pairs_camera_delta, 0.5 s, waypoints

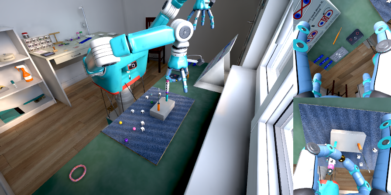R 135 -74 618, 5 79 61, -95 22 -20, 8, tips 0 -11 110, 82 0 119, 0 11 110, -80 0 120. L 289 -400 753, 5 80 60, -57 52 -64, 126, tips 0 73 123, 73 0 123, 0 -73 123, -73 0 123. Base. Camera 514, -5 -80 -60

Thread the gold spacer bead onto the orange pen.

R: position x=-77 y=+13 z=-26 rotation rx=-0.1 ry=+2.6 rz=+2.3 grip=-8 thumb thumb_x=+0 thumb_y=+2 thumb_z=-1 index index_x=+0 index_y=+0 index_z=+0 middle middle_x=+0 middle_y=-3 middle_z=-2 ring ring_x=+0 ring_y=+0 ring_z=+0 | L: position x=+0 y=+0 z=+0 rotation rx=+0.0 ry=+0.0 rz=-0.1
